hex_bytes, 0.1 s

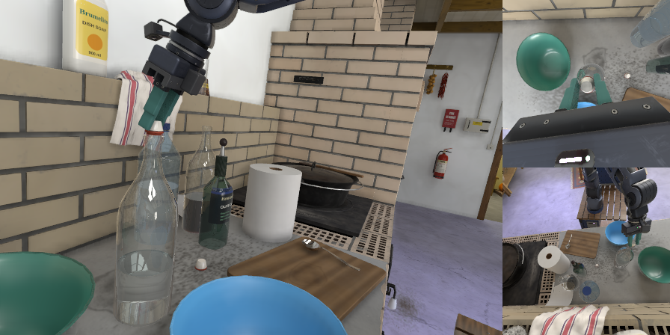R -169 39 529, -39 92 8, 23 1 97, 28. Camera 412, 2 18 98, 99 -12 0

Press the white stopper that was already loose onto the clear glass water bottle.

800800800800800800FFF
